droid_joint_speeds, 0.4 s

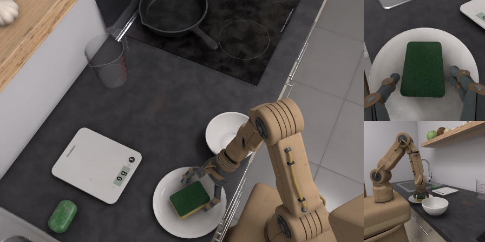R joints 39 35 134 55 56 -90, 313 -3 35, 35 62 -71, 87 -49 0, 80, tips 0 -48 122, 10 47 123, -10 47 123. Torso joints 496. Camera 148 286 1067, 26 -40 -88, -89 -46 -5

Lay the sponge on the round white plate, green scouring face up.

[0.07, -0.61, 0.00, -0.61, 0.35, 0.58, 0.24, 0.000, 0.000, 0.000, 0.000, 0.000, 0.000, 0.000, 0.000, 0.000, 0.000]
